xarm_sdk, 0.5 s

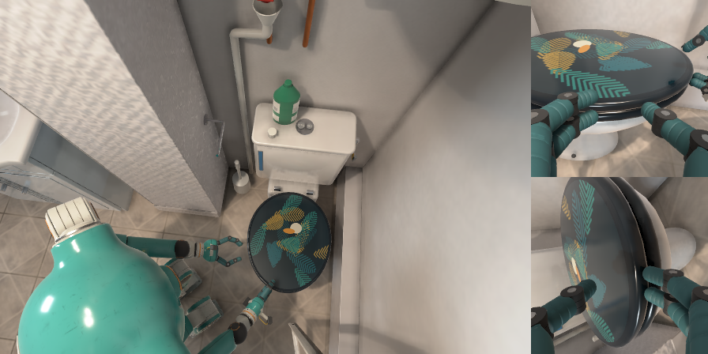R 372 -186 450, 80 21 -56, -54 -15 -83, 47, tips 0 -32 146, 12 31 147, -12 33 146. L 354 5 460, 74 -58 -34, -61 -79 0, 43, tips 0 31 146, 12 -29 147, -12 -29 147. Camera 355 -184 1823, 20 26 -94, 79 -62 0
right.set_servo_cartesian([371.7, -185.8, 450.3, -124.2, -0.2, -75.0])
right.set_gripper_position(319)
right.move_thumb(0.0, -32.2, 145.5)
right.move_index(11.5, 31.3, 146.8)
right.move_middle(-11.5, 33.2, 146.1)
left.set_servo_cartesian([353.7, 4.7, 460.1, -179.5, -70.0, -38.4])
left.set_gripper_position(289)
left.move_thumb(0.0, 30.8, 145.7)
left.move_index(11.5, -29.2, 146.8)
left.move_middle(-11.5, -29.1, 146.6)

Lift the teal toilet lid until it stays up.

right.set_servo_cartesian([380.8, -183.3, 452.3, -123.7, -0.2, -75.1])
right.set_gripper_position(303)
right.move_thumb(0.0, -32.6, 145.7)
right.move_index(11.5, 30.2, 146.8)
right.move_middle(-11.5, 28.3, 147.3)
left.set_servo_cartesian([349.9, 2.2, 444.8, -179.7, -69.8, -38.2])
left.move_thumb(0.0, 31.0, 145.7)
left.move_index(11.5, -29.3, 146.8)
left.move_middle(-11.5, -28.8, 146.5)
